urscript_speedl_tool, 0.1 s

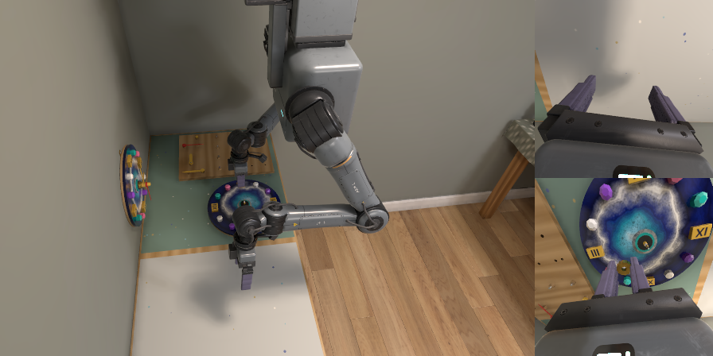R -78 1122 1089, 0 100 1, 14 1 -99, 25. L -48 1062 638, -6 98 -20, 22 -18 -96, 94. Base. Camera 1233, 2 71 70, 100 -3 0

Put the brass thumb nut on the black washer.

speedl(in_tool([0.011, 0.148, 0.054, -0.01, 0.01, -0.79]), a=5) # right
rq_move(251) # right
speedl(in_tool([0.000, 0.000, 0.000, 0.00, 0.00, 0.00]), a=5) # left
rq_move(0) # left
set_base([0.000, 0.000, 0.00])
